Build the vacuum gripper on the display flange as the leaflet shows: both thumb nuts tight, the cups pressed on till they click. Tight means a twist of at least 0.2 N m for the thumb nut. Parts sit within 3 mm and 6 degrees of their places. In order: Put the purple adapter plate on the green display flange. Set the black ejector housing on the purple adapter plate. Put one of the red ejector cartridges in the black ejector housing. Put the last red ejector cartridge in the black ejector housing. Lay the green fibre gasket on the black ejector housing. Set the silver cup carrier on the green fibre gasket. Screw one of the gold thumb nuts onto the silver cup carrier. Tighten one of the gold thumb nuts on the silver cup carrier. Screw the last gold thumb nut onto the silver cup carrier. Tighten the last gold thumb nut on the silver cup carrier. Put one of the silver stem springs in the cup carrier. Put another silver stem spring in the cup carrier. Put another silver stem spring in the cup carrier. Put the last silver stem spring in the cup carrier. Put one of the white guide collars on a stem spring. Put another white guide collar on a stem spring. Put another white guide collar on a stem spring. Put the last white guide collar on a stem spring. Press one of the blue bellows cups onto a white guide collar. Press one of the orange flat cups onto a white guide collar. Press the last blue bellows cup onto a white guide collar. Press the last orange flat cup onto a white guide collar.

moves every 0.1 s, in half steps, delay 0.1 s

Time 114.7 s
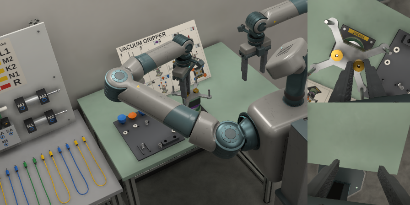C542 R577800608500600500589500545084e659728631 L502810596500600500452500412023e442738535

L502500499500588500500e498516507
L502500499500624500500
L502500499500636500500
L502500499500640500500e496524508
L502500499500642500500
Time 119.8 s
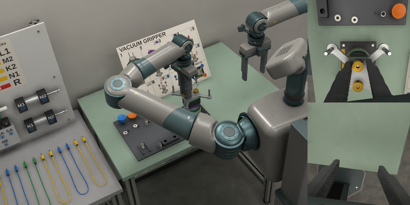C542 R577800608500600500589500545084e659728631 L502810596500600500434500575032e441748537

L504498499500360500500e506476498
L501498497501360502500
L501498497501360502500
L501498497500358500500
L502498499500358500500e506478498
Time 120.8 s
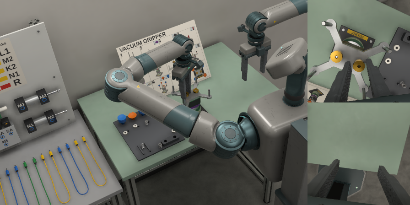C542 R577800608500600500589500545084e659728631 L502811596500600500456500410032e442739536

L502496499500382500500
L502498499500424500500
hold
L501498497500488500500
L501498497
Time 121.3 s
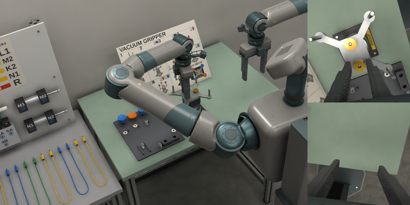C542 R577800608500600500589500545084e659728631 L502810596500600499525499403032e444735535

hold
L501498497501500502468
hold
hold
hold
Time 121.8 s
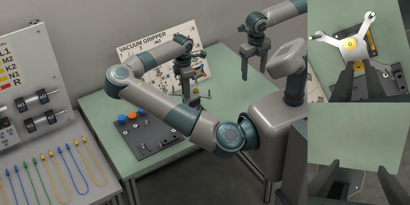C542 R577800608500600500589500545084e659728631 L502810596500600499527499404022e444735535

L501498502502524499500
L501498502502566499500e496510501
L501498502502606499500
L501498502502630499500
L500498500502638499500
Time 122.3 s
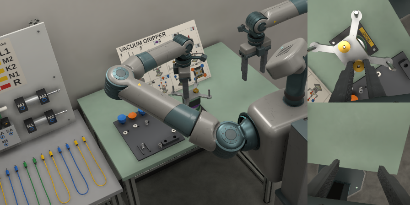C542 R577800608500600500589500545084e659728631 L502810596500600499491499400022e443736535

L500498500502642499500e494528506
L500498500502642499500
L500498500500642500500
L500498500500642500500e496522506
L500498500499644498500
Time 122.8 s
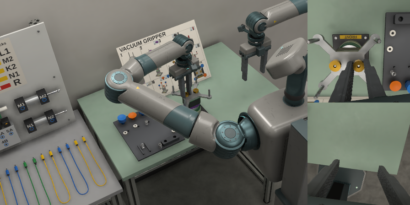C542 R577800608500600500589500545084e659728631 L502810596500600500413499451022e442741536

L500498500499644498500
L500498500499644498500
L500498500502642499500e495524504
L500498500502642499500
L500498500502642499500
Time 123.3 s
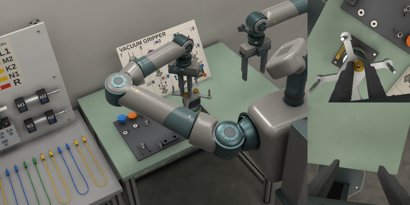C542 R577800608500600500589500545084e659728631 L502810596500600499411500545022e441746537

L500498500500642500500
L500498500500644500500e498522507
L498498501500644500500
L498498501499644498500
L498498501499642498500e498522505
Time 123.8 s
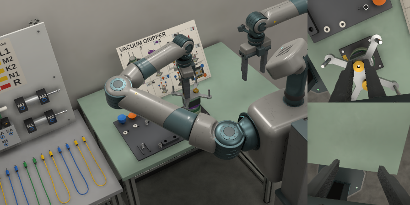C542 R577800608500600500589500545084e659728631 L502810596500600500488500599022e441750538

L498498501500642500500
L498498501502642499500
L498498501502642499500e499518504
L498498501502642499500
L499498503502642499500
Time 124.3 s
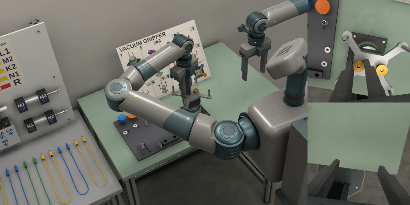C542 R577800608500600500589500545084e659728631 L502811596500600499576501565022e440754539

L499498503502644499500
L499498503502644499500e499518504
L499498503501644497500
L501498502501620497500
L501496502501578497500
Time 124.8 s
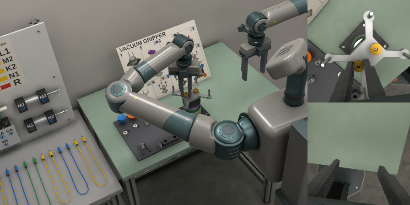C542 R577800608500600500589500545084e659728631 L502811596500600499596500473022e440757540

hold
hold
hold
hold
L501496502502500499510
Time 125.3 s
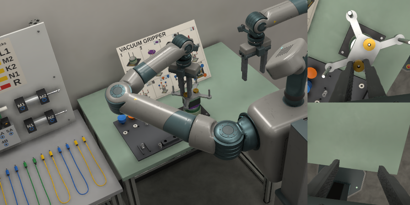C542 R577800608500600500589500545084e659728631 L502811596500600499587500451022e440759541

hold
L500498500
L501498497500500500500
L501498497500494500500
L501498497500456500500
L502498499500414500500e502486499
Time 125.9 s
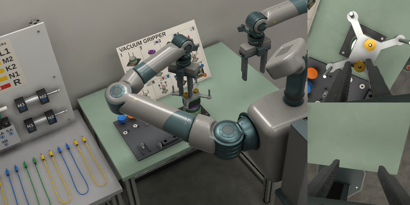C542 R577800608500600500589500545084e659728631 L502810596500600500587500451032e440759540

L502498499500380500500
L501498497500366500500
L501498497500360500500
L501498497498358501500e501482497
L501498497498358501500
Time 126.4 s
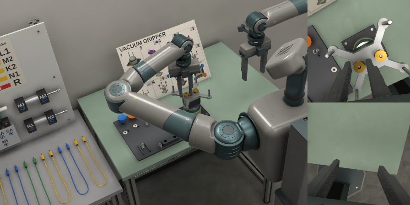C542 R577800608500600500589500545084e659728631 L502810596500600500597500523032e440756539

L502498499501358502500
L504498499501360502500
L502498499501360502500e504480501
L501498497500360500500
L501498497500358500500
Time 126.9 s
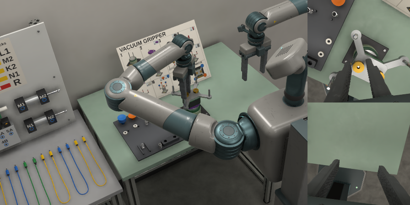C542 R577800608500600500589500545084e659728631 L502810596500600500535500594032e440753539

L501498497500358500500e503480497
L502498499500358500500
L502498499500358500500
L502498499500360500500e506478500
L501498497500360500500
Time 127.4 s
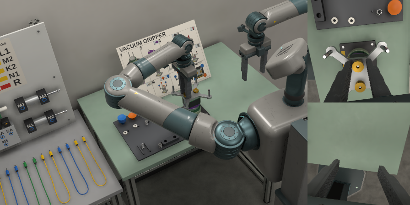C542 R577800608500600500589500545084e659728631 L502811596500600500442500581032e441748538

L501498497500360500500
L501498497500358500500
L501498497500358500500e506478498
L502498499500358500500
L502496499500358500500
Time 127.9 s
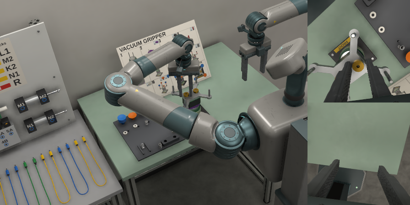C542 R577800608500600500589500545084e659728631 L502811596500600500400500497032e441744537

L501498497500358500500e508474497
L501498497500360500500
L501498497500360500500
L502498499500360500500
L502498499500358500500e508476499
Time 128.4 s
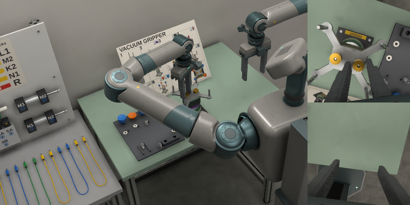C542 R577800608500600500589500545084e659728631 L502811596500600500447500415032e442739536

L501498497500366500500
L501496497500402500500
L501498497500444500500
hold
hold
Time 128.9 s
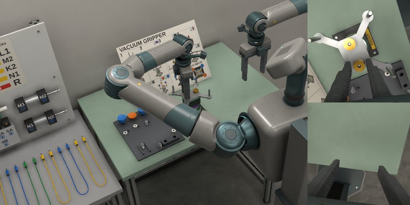C542 R577800608500600500589500545084e659728631 L502810596500600500524500403032e443735535

hold
L501498497500502500468
hold
hold
hold
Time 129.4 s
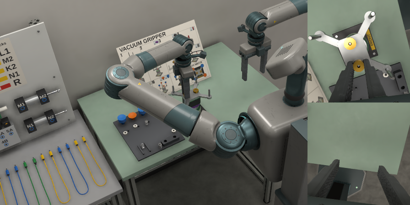C542 R577800608500600500589500545084e659728631 L502810596500600499526499404022e443735535

L501498502502506499500
L501498502502542499500
L501498502502586499500e498516505
L501498502502620499500
L501498502502636499500
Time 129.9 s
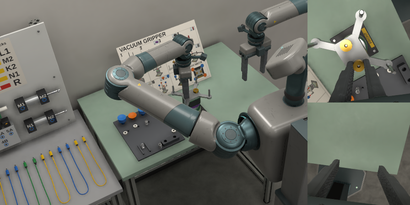C542 R577800608500600500589500545084e659728631 L502810596500600499501499400022e443736535

L502498499502640499500
L502498499502642499500e494526506
L502498499502644499500
L502498499502642499500
L500498500501642497500e495524504
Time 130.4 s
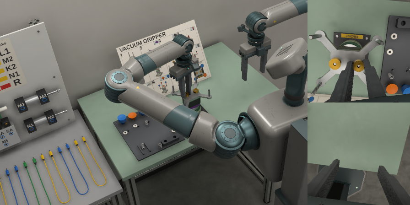C542 R577800608500600500589500545084e659728631 L502811596500600499418499443022e442741536

L500498500499642498500
L500498500499642498500
L500498500500640500500
L500498500502640499500e495524504
L500496500502640499500
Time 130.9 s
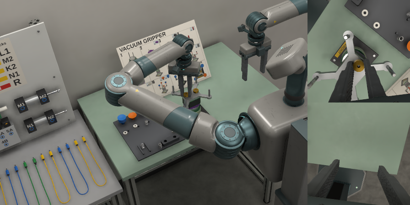C542 R577800608500600500589500545084e659728631 L502811596500600499407500537022e441745537

L500496500502642499500
L500496500500642500500
L498496501500642500500e498520505
L498496501500642500500
L498496501500642500500
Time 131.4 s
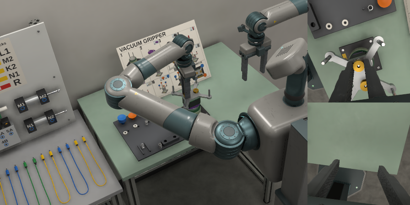C542 R577800608500600500589500545084e659728631 L502811596500600500479500598022e441750538

L498496501500640500500e498520505
L498496501500640500500
L498496501502640499500
L498496501502642499500e499518504
L499496503502642499500
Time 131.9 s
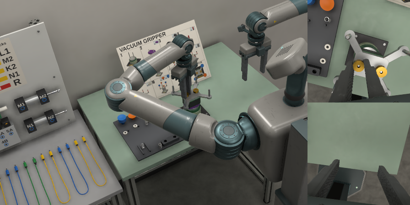C542 R577800608500600500589500545084e659728631 L502811596500600499569501572022e440754539

L499496503502642499500
L499496503502642499500
L499496503502640499500e499516503
L499496503502634499500
L501496502502598499500
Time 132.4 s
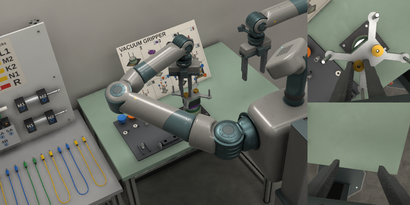C542 R577800608500600500589500545084e659728631 L502811596500600499598500482022e440758540

hold
L501496502
hold
hold
hold
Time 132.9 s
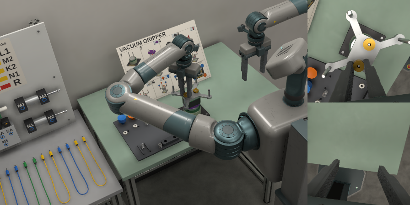C542 R577800608500600500589500545084e659728631 L502811596500600500587500450022e440759540

L501496502500500500510
hold
hold
hold
L501498497502476499500
L501498497500434500500
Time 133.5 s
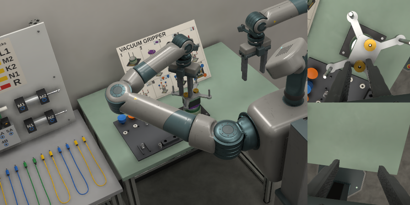C542 R577800608500600500589500545084e659728631 L502810596500600499587500450032e440759541

L501498497500394500500e499490496
L502498499500370500500
L502498499500362500500
L502498499500360500500e501480496
L501498497500358500500
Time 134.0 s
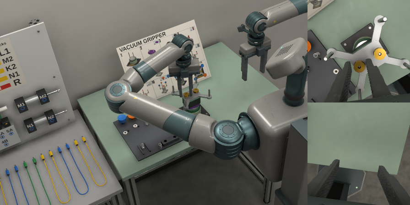C542 R577800608500600500589500545084e659728631 L502810596500600500599500513032e440757540

L501498497500358500500
L501498497501358502500
L501498497501360502500e504480499
L501498497500360500500
L502498499500358500500
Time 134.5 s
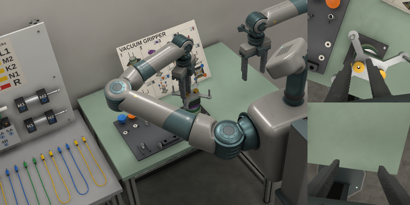C542 R577800608500600500589500545084e659728631 L502811596500600500544500590032e440753539

L502498499500358500500e504480499
L502498499498358501500
L502496499500360500500
L503498497500360500500e503480497
L501498497500358500500
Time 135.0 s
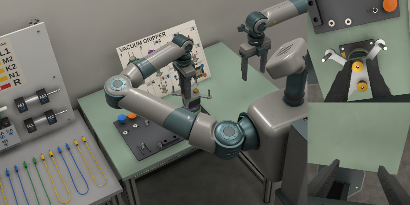C542 R577800608500600500589500545084e659728631 L502811596500600500450500587032e441749538

L501498497500358500500
L502498499500358500500e506478498
L501498497500360500500
L501498497500360500500
L501498497500358500500e506478498
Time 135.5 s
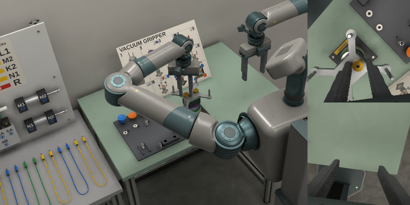C542 R577800608500600500589500545084e659728631 L502811596500600500400500507032e441744537

L501498497500358500500
L502498499500358500500
L502498499500360500500e508476499
L502498499500360500500
L502496499500358500500
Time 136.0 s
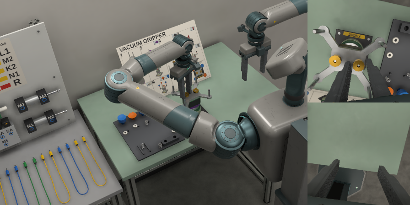C542 R577800608500600500589500545084e659728631 L502811596500600500439500421032e442740536

L501496497500358500500e507474495
L501498497500382500500
L501498497500424500500
hold
hold
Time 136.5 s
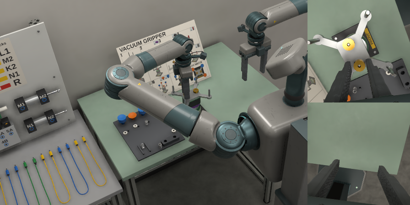C542 R577800608500600500589500545084e659728631 L502810596500600500522500402032e443735535

hold
hold
L502498499500500500468
hold
hold
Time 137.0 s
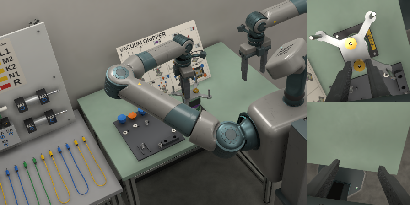C542 R577800608500600500589500545084e659728631 L502810596500600499527499404022e444735535

hold
L501498502502524499500
L501498502502566499500
L501498502502606499500e496520506
L500498500502630499500
L500498500502638499500
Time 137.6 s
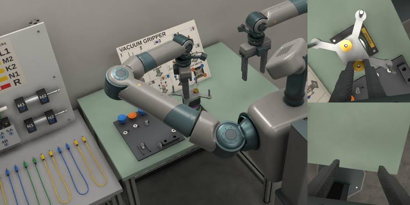C542 R577800608500600500589500545084e659728631 L502810596500600499500499400022e443736535

L500498500502642499500
L500498500502642499500e496526508
L500498500502642499500
L500498500502642499500
L500498500502642499500
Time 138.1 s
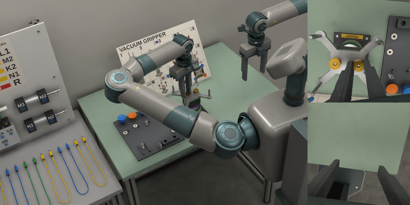C542 R577800608500600500589500545084e659728631 L502810596500600499418500443022e442741536

L500498500502642499500e496524506
L500498500500642500500
L500498500500642500500
L500498500500642500500e498520507
L500498500500642500500
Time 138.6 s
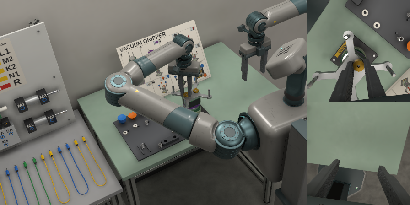C542 R577800608500600500589500545084e659728631 L502810596500600500407500536022e441746537

L500498500500642500500
L498498501499642498500
L498498501499642498500e498522505
L498498501500642500500
L498498501502642499500
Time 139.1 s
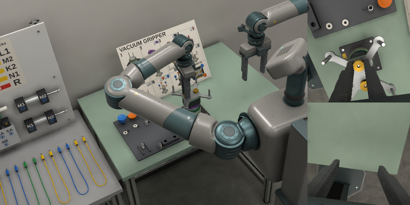C542 R577800608500600500589500545084e659728631 L502811596500600499479501598022e440750538

L498498501502642499500
L498498501502642499500e500520506
L498498501502642499500
L498498501502642499500
L499498503502642499500e500520506
